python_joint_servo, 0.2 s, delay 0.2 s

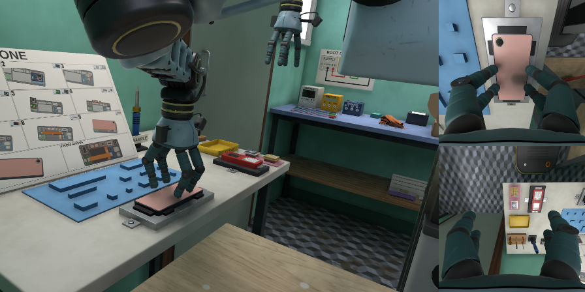R joints -9 126 16 130 122 -72 -47, 355 -270 1122, 0 0 -100, 0 100 0, 112, tips 19 -66 131, 19 66 131, -19 66 131, -19 -66 131. L joints 56 54 -86 118 -119 78 -114, 367 183 867, 0 0 -100, -100 0 0, 42, tips 18 29 131, 19 -30 131, -19 -29 131, -19 29 131. Torso joints 775. Base. Camera -9 659 1119, 49 -83 -26, -84 -53 11
right.servo_j([-0.152, 2.200, 0.286, 2.273, 2.122, -1.251, -0.819])
right.gripper.move(0.112)
right.move_thumb(0.019, -0.066, 0.131)
right.move_index(0.019, 0.066, 0.131)
right.move_middle(-0.019, 0.066, 0.131)
right.move_ring(-0.019, -0.066, 0.131)
left.servo_j([0.980, 0.951, -1.508, 2.061, -2.077, 1.367, -1.991])
left.gripper.move(0.042)
left.move_thumb(0.018, 0.029, 0.131)
left.move_index(0.019, -0.030, 0.131)
left.move_middle(-0.019, -0.029, 0.131)
left.move_ring(-0.019, 0.029, 0.131)
torso.move(0.775)
base.move(0.000, 0.000, 0.000)

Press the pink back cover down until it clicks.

left.servo_j([0.970, 0.943, -1.514, 2.046, -2.088, 1.355, -1.992])
left.gripper.move(0.019)
left.move_thumb(0.018, 0.018, 0.131)
left.move_index(0.019, -0.018, 0.130)
left.move_middle(-0.019, -0.017, 0.130)
left.move_ring(-0.019, 0.017, 0.130)
